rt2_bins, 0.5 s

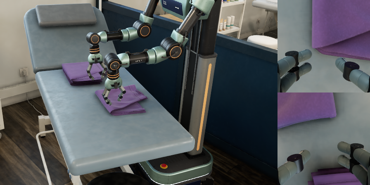R 485 -199 80, -5 17 -98, 98 -20 -9, 41, tips 0 -29 146, 12 29 147, -12 29 147. L 509 149 91, -12 -16 -98, -99 1 12, 36, tips 0 27 144, 12 -26 146, -12 -26 146. Base. Camera 1104 1651 913, -40 -81 -43, -91 42 5

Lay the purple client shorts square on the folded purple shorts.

0 148 190 124 144 129 169 171 128 128 128 128 128 128 128 128 128 130 107 116 113 125 128 172 128 133 130 128 123 129 128 124 129 128 128 128
